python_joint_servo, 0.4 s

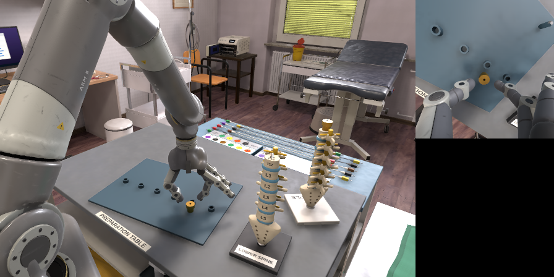R joints -31 30 -2 114 -12 40 49, 501 234 849, 4 -2 -100, 87 -49 4, 41, tips 0 -33 176, 30 123 158, 0 31 178, -30 124 157. Torso joints 720. Base. Camera 111 -409 1405, 52 74 -43, 82 -57 1
arm.servo_j([-0.533, 0.529, -0.034, 1.983, -0.209, 0.704, 0.860])
arm.gripper.move(0.041)
arm.move_thumb(0.000, -0.033, 0.176)
arm.move_index(0.030, 0.123, 0.158)
arm.move_middle(0.000, 0.031, 0.178)
arm.move_ring(-0.030, 0.124, 0.157)
torso.move(0.720)
base.move(0.000, 0.000, 0.000)

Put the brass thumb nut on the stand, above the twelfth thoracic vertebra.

arm.servo_j([-0.532, 0.553, -0.034, 1.983, -0.201, 0.676, 0.868])
arm.gripper.move(0.042)
arm.move_index(0.030, 0.125, 0.157)
arm.move_middle(0.000, 0.032, 0.178)
